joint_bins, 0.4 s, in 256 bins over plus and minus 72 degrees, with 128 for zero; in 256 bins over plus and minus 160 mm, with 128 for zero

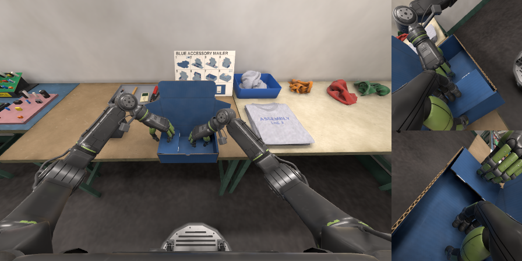R joints 43 13 -40 77 62 -79 -54, 511 -21 18, 8 -2 -100, 3 100 -1, 36, tips 15 21 124, 21 73 125, 4 73 125, -12 73 122, -28 74 109. L joints 48 33 -38 86 83 -89 -55, 490 152 90, 0 2 -100, 0 100 2, 35, tips 15 -21 124, 21 -71 125, 4 -71 125, -13 -73 121, -27 -75 109. Torso joints 416. Base. Head 0 48. Camera 100 0 584, 67 0 -74, 0 -100 0

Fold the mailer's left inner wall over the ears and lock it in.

128 128 128 128 128 128 128 106 128 128 128 128 128 128 128 128 128 128 128 128 128 128 128 120 130 126 129 123 143 112 97 128 128 128 128 128 128 128 128 128 128 128 128 128 128 128 127 128 128 128 128 128
